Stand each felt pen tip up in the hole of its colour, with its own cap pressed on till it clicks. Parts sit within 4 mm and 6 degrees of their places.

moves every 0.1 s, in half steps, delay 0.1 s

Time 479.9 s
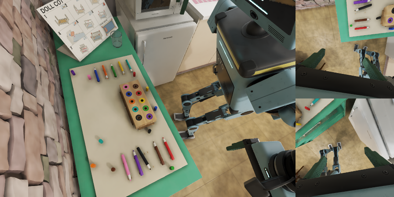C561 R553595447500600501494499600110e612543497 L571598251501600500493500600110e645558237

hold
R500504500e494510504 L500504500
R500516500e485530511 L500516500e496522494
R498530499e481550516 L498530499e493542491
R498540499501500498500e478562518 L498540499501500498500e492552493
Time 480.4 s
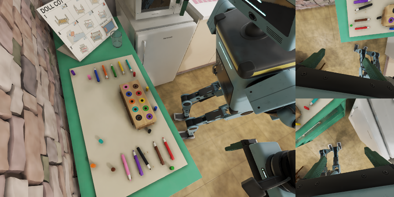C561 R553597447500600501494499600110e611546498 L571600250501600500493500600110e645560237

R500548500e481566516 L500548500e494556493
R500552500e484566515 L500552500e496556492
R500548500e489558513 L500546500e498550495
R500540500e493552508 L500540500e499546497
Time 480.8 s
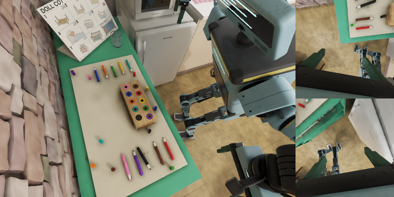C561 R553609447501600501493499600110e606560501 L571612250502600501493499600110e644572235

R500540500e493552508 L500542500e499546497
R500542500e493552508 L500544500e499546497
R500540500e493550508 L500540500e500544500
R500540500e493552508 L500540500e500542500
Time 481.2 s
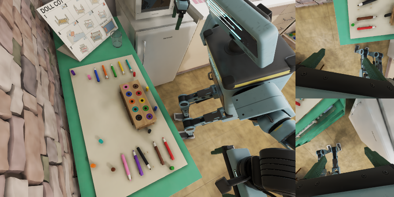C561 R553618447501600501494499600110e604572503 L571621250502600501493499600110e644582234

R500542500e491552507 L500542500e500544500
R500542500e493552508 L500540500e500544500
R500540500e493552508 L500540500e502544501
R500532500499500502500e493550506 L502534501e503540503
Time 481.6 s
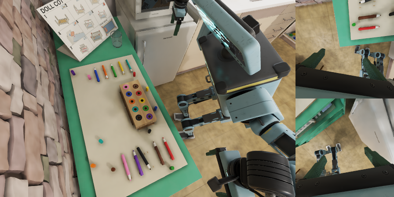C561 R553626447501600501493499600110e602583504 L571629250501600501493499600110e643592234

R502522501e496540505 L502522501499500502500e503530503
Re497520503 Le503514503
R503500499
L501500498
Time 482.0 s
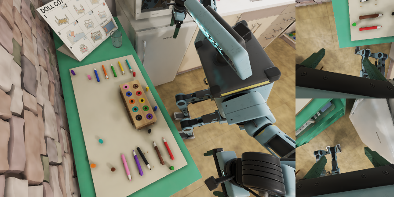C561 R553631447500600501493499600110e601591505 L571634251500600500493500600110e644598235

hold
hold
B500500501
B504498509
B510495525
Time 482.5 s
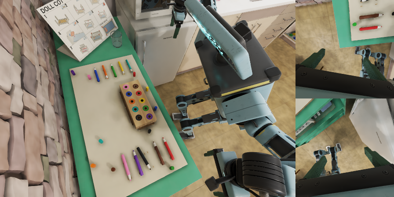C561 R553631447500600501493499600110e601591505 L571634250501600500493500600110e644598235

B517492542
B523489555
R497502501 B527488562
B528488565
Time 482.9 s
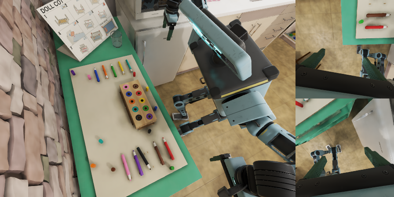C561 R539631439500600501482499598110e579591502 L579634246500600501481500598110e653598239

B526489562
B522490553
L502500501 B516492540
B509495523
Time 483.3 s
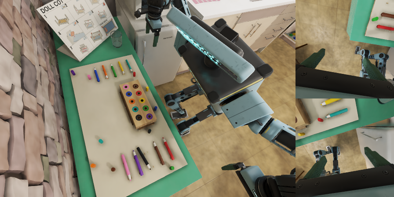C561 R518631424500600501466499594110e544591492 L590634240500600501465500594110e666598247

hold
hold
B500500500
L498500499
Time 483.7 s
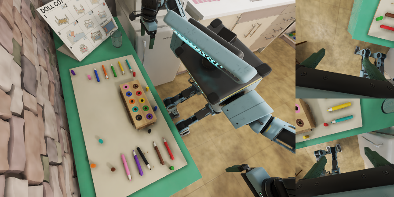C561 R511631419500600501460499592110e537591489 L594634239500600501460500592110e668598249

L494502498503496503500
L492504494506490505500e499516492
L489506488509486508500e496526483
L481510482514482512500e496534481
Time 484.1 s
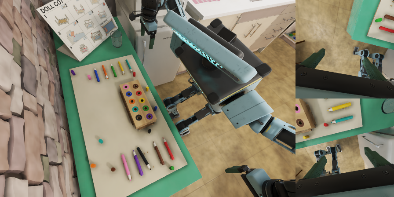C561 R511631419500600501460499592110e537591489 L594634239499600502458498591110e668600249

L476514479517478514500e494542476
L470516477520474514500e486546473
L464520475522470514500e480552470
L457524474527466512500e473560467
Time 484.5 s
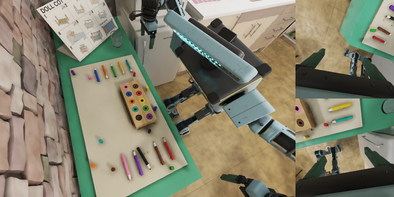C561 R511631419500600501460499592110e537591489 L588637234488598514443482580110e666608243

L447524473531466510500e464562465
L438528474535466508500e456562465
L429532479536464507500e447562466
L421532485537464503500
